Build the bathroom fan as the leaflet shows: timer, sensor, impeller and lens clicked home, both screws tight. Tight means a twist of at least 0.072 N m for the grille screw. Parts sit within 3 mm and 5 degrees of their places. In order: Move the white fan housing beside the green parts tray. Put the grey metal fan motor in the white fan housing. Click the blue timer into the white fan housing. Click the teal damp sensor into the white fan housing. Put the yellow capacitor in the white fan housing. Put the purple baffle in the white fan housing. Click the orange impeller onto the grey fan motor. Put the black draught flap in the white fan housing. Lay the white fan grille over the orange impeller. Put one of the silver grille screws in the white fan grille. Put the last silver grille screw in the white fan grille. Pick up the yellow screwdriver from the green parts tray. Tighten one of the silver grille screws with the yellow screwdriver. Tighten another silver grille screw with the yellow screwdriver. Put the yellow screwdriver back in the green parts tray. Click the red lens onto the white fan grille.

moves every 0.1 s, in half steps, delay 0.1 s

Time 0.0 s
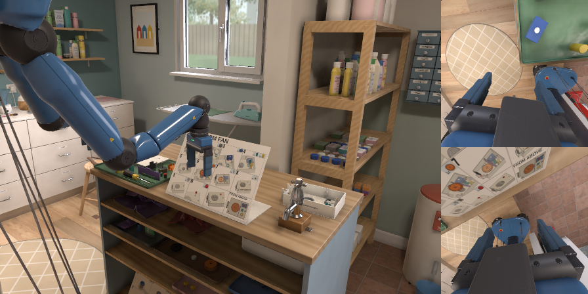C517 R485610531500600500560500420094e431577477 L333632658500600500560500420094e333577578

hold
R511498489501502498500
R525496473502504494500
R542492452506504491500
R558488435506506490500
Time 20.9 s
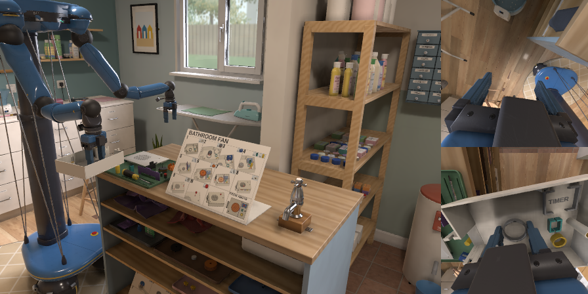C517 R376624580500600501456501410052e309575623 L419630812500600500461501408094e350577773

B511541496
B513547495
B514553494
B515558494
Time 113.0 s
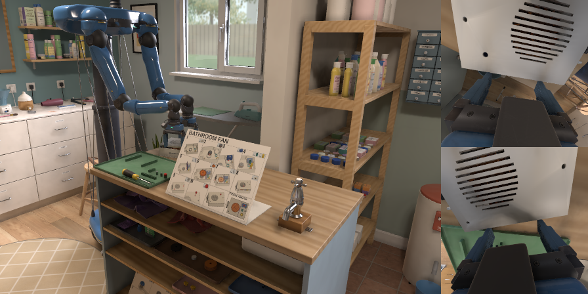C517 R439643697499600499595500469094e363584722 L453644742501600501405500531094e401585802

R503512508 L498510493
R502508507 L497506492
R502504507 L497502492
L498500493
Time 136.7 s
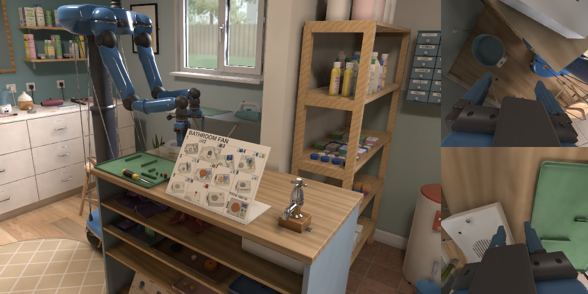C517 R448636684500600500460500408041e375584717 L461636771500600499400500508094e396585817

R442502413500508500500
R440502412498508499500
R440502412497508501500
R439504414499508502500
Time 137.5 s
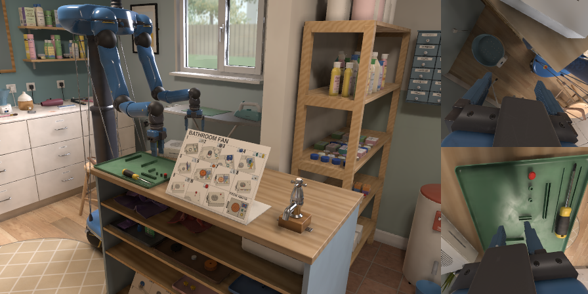C517 R421637645500600500448500414041e368583704 L461636771500600499400500508094e396585818

R439502414500508500500
R442500413500508500500
R445502420499508502500
R452502430497508501500
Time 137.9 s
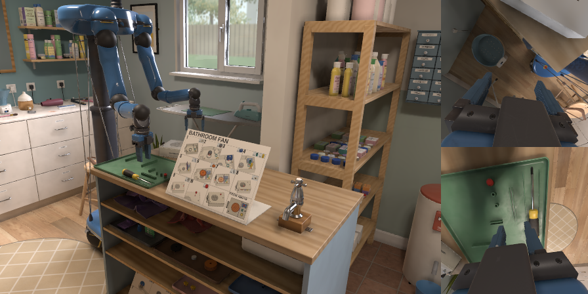C517 R408638627500600501443501418041e366579694 L461636771500600499400500508094e396585818

R466506450
R482514474500502500500
R493518491
R498512499
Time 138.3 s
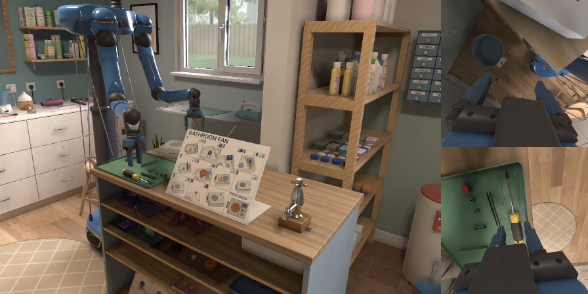C517 R403641619500600501441501419041e366577689 L461636771500600499400500508094e396585817

R500506500
hold
hold
hold
R499518502
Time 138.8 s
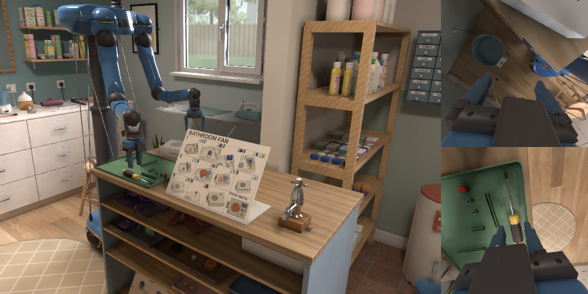C517 R403641619500600500441500419041e366577689 L461636771500600499400500508094e396585817

R501536503
R502540501
R500536500498502499500
R500534500
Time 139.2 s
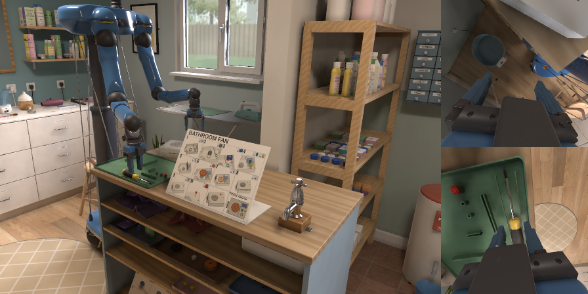C517 R403650619500600500441500419041e366577689 L461636771500600499400500508094e396585817

R499532502
R500526500
R500522500
R500512500
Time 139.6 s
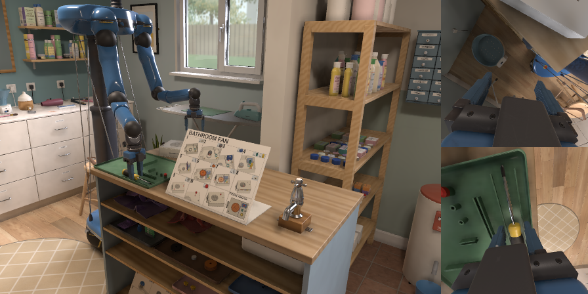C517 R403656619500600500441500420041e367576687 L461636771500600499400500508094e396585817

hold
hold
R499498502500500500460
hold
hold
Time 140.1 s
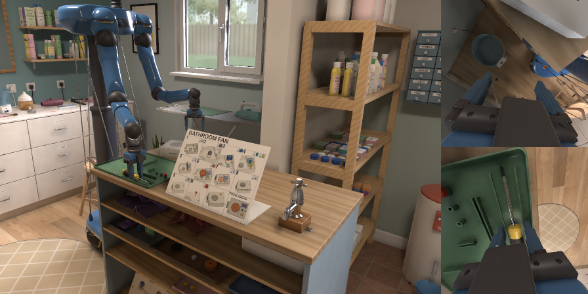C517 R403656620500600500441500420041e367576687 L461636771500600499400500508094e396585817

hold
hold
hold
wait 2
R500476500 L502488484491500501460
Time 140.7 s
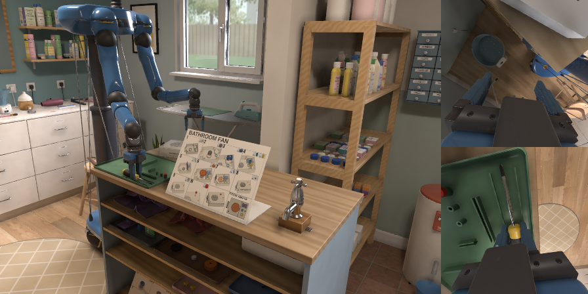C517 R403656620500600500441500420027e367576687 L461636771500600499400500508094e396585817

R500452500 L508476464483500500460
R501432503 L512462447476498501460
R506422511504502501500 L513454434467498502500
R525432536508510501500 L514448426463498502472
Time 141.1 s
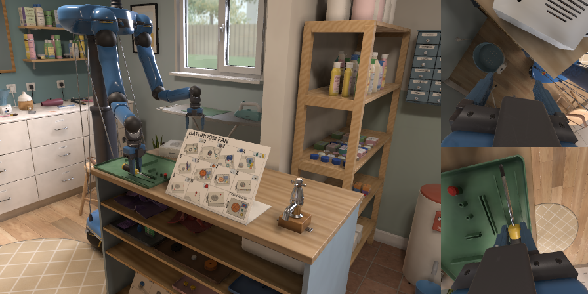C517 R404645620500600500440500420026e366578690 L463630762499599485400500508072e399584816

R545452561515520500500 L515446424463500502500
R558470581521526502500 L517446425463500502500
R566480588523528502500 L517448425463498502500
R567486591523528502500 L517446425463498502500
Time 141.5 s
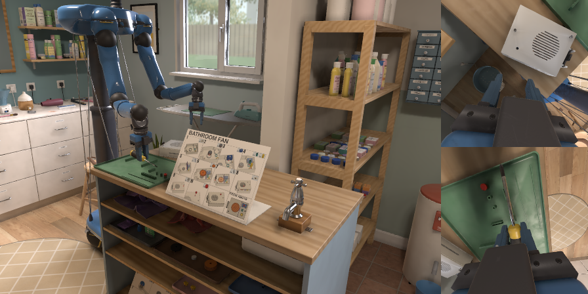C517 R414635634500599511429508430026e370578694 L466618745498591458400501507051e404581813

R567486593522528504500 L513446428463498502500
R565484592524530505500 L512450436467498502500
R565484592524530505500 L510458446471500502500
R567484593523528507500 L507470460480500501500
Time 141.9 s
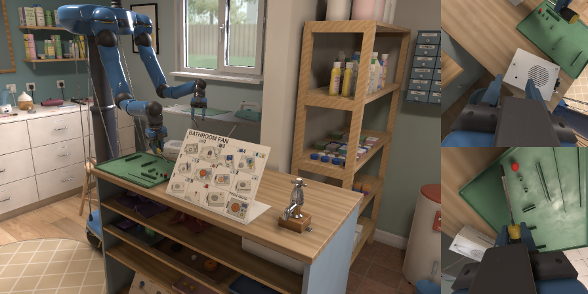C517 R429632654501596527415515450026e375578697 L469607730497577436400500505051e407579811

R567484593522528509500 L503480475487500501500
R567484591522528509500 L503488486491500501500
R567484591523526511500 L502494494
R567482591523526511500
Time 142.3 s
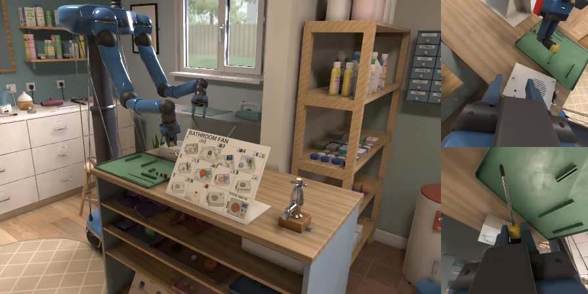C517 R444629674502591542406516471026e382576700 L470603725496571430400500506051e408578810

R567482591523526511500
R567482591523526513500
R566482588522524515500
R559484579521522512500
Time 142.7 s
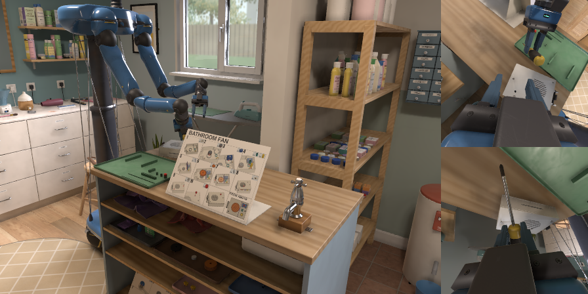C517 R458625693502583556401509491026e390572703 L470603725496571430400500505051e408578810

R549486567517518511500
R537490549513514510500
R524492533509510506500
R512496518
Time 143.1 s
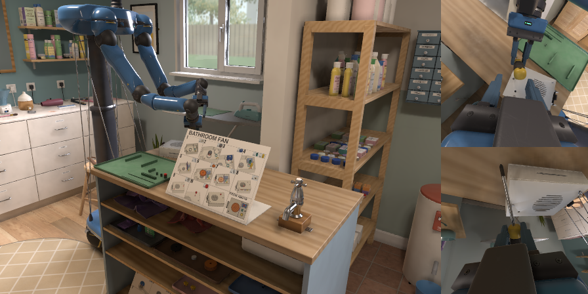C517 R468623706503576565400501504026e396569705 L470603725496571430400500505051e408578810

R505498509502502501500
R501498503
hold
R500498500
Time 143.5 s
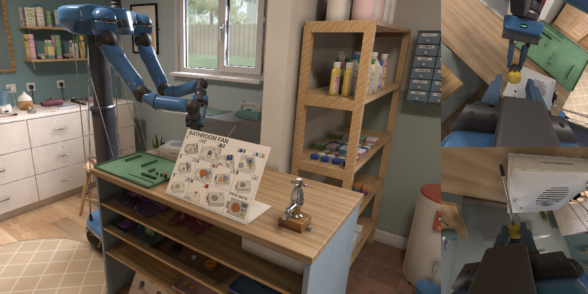C517 R469622708504575566400500506026e396569705 L470603725496571430400500506051e408578810

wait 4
L498498499
hold
L497500501
hold
hold
L500514485
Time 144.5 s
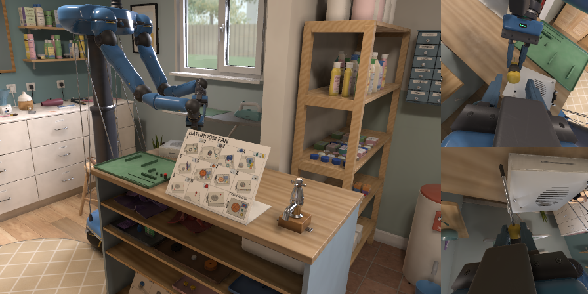C517 R469622708504575566400500506026e396569705 L470603725496571430400500506051e408578810

L497532469
L496540462
R498498499502500501500 L496542460
L498538463
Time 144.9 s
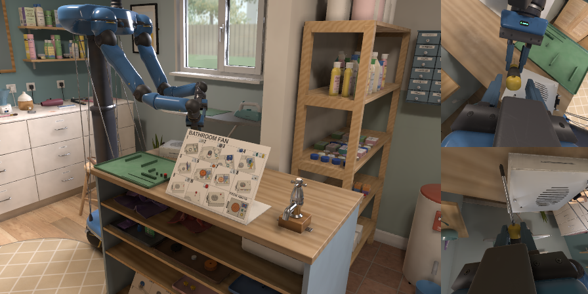C517 R469622708504575566400500506026e396569705 L469610718496571430400500506051e409577807

L497530469
L499526476
L499520480
L498510488
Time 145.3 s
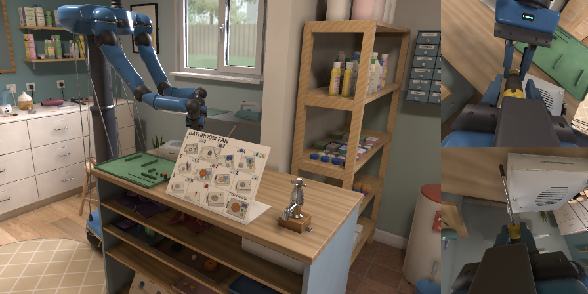C517 R469622708504575567400500506026e396568705 L469617711496571430400500506051e410575803

hold
hold
L499500502500500500460
L499500502500500500460
L500500500500500500460
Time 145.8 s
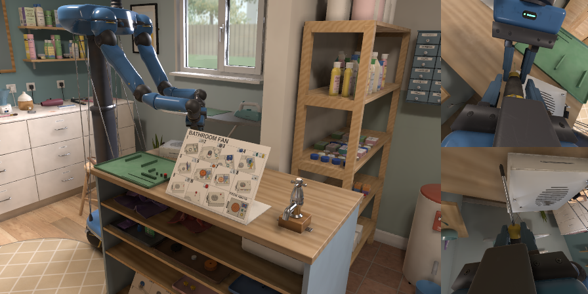C517 R469622708504574567400500506026e396568705 L469618710496571430400500506051e410574803

hold
L498498499500500500462
hold
hold
hold
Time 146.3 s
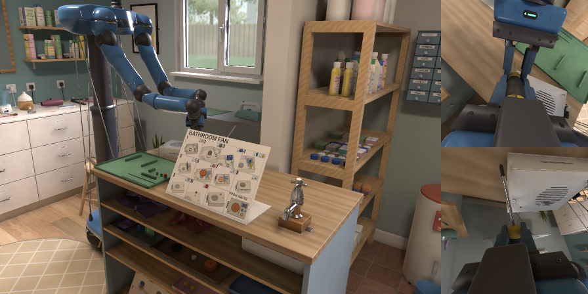C517 R469622708503574567400500505026e396568705 L469618710496571430400500505032e410574803

hold
hold
hold
R502500501498500499519
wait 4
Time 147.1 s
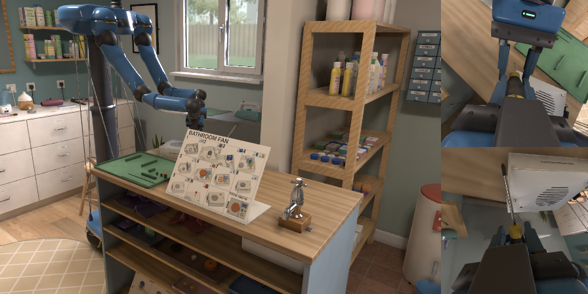C517 R469622708504575566400500505045e396568705 L469618710496571430400500506032e410574803

hold
R497490492
R497472475
R491462458499502502500 L491494501504500500500
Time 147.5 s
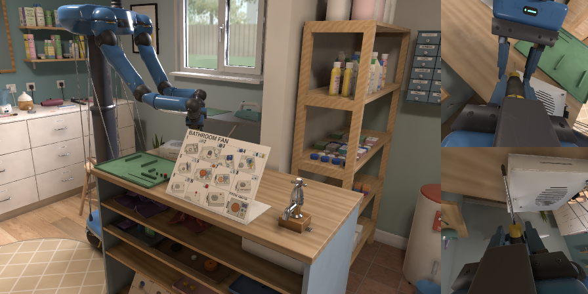C517 R469619706504575566400500505045e396568704 L469618710496571430400500506032e410574803

R481460443494504504500 L473488502512500498500
R461480435486508508500 L452480503520500499500
R440512434476514512500 L432470503530500499500
R425534434471518514500 L422466502536500497500
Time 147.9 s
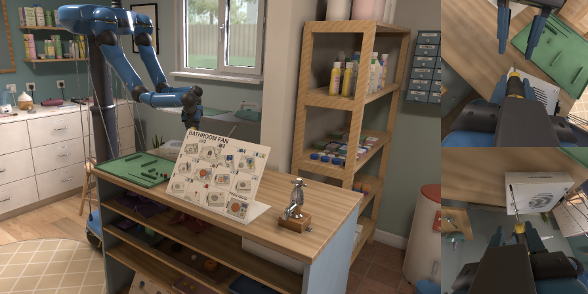C517 R461616692503582558401495512045e391570701 L460614711497581441400500505032e405576801

R420538434471520514500 L418470502537500498500
R417540437471522514500 L416474499539500500500
R412540440470522512500 L419474498539500500500
R407540442468522511500 L420478496537500498500
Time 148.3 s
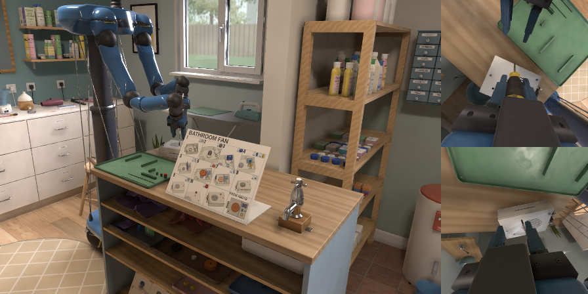C517 R443624678503593538405491530045e378579704 L442608711498594466400500505032e399575794

R403538447468522509500 L418480496537502498500
R401536452471520508500 L422484497537502499500
R397534455471520508500 L432488497532500500500
R403532462474520507500 L448494497523500501500
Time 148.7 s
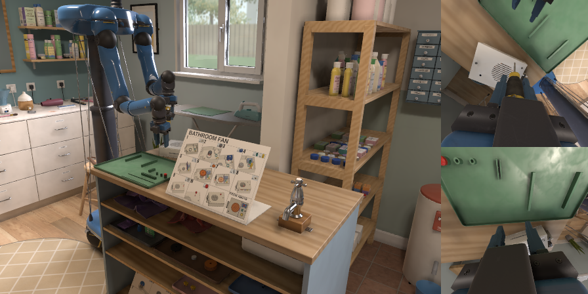C517 R421632667501599516412493547045e363586712 L426605710500600492400500506032e394571784

R414528466477518504500 L467500498515500500500
R433522474480514503500 L483504500
R453516482484510502500 L494506500502500501500
R474508490 L500506500
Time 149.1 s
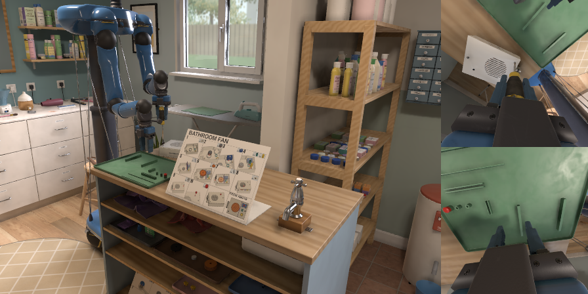C517 R406637661500600501418500557045e353590720 L421606710500600500400500506032e392569782

R491504496
L500500500
R500500500
hold
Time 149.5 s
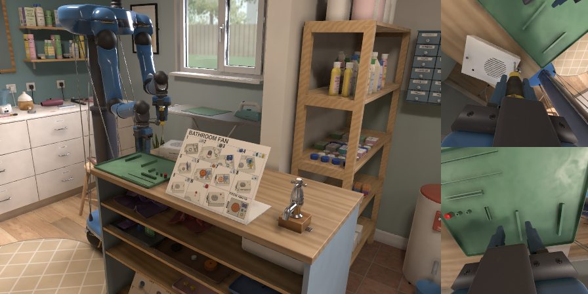C517 R405638660500600500418500558045e353590720 L421606710500600500400500506032e392569782

hold
hold
R495496517497492497469
R487490538495482496500
R481486559495474496500
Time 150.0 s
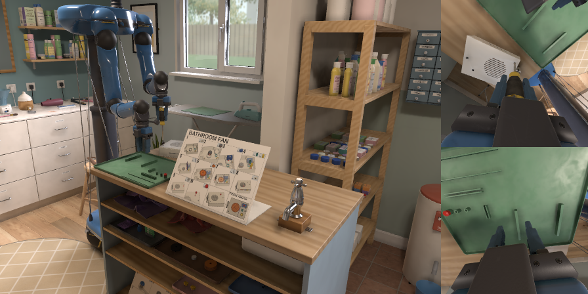C517 R403637664501600499415502552036e350590724 L421606710500600500400500506032e392569782

R476484572494468493500
R474482578492464493500
R475482580491462494500
R475482580491462494500
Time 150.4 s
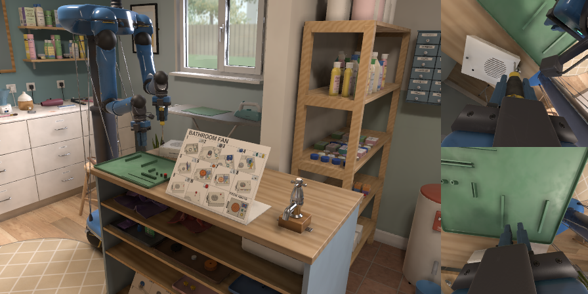C517 R398633681507600494404509527014e337591738 L421606710500600500400500506032e392569782

R476482579491462494500
R476482579491462496500
R476482579489464496500
R475482580489464496500
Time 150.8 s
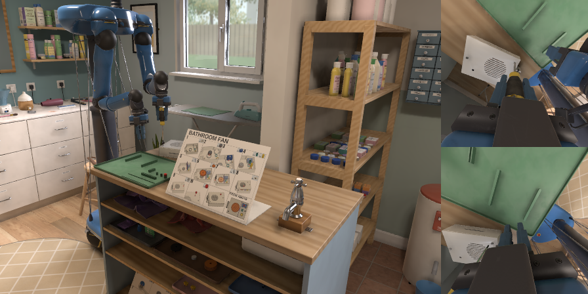C517 R393629698513598488401513498014e319586747 L421606710500600500400500506032e392569782

R475482580488464497500
R478484577488464497500
R482486574489464496500
R487490566490464494500
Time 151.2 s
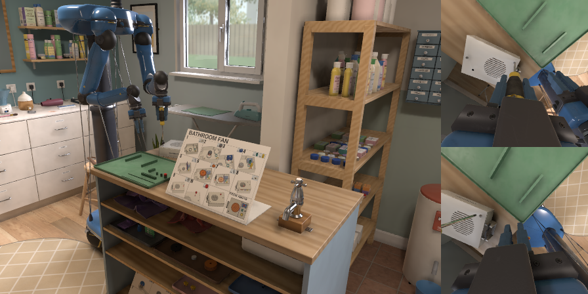C517 R388625716519597483406514469014e299579740 L421606710500600499400500506032e392569782

R494496554488464493500
R502504544486466492500
R510510534487468490500
R518514524485468488500
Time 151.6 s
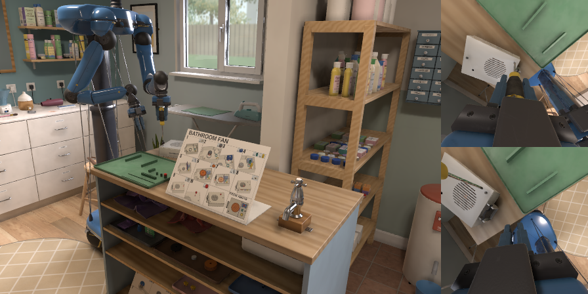C517 R388625726530593479418514445014e293575721 L421606710500600500400500506032e392569782

R523518518486468486500
R529520514484470485500
R535518514482470486500
R548514519482470485500
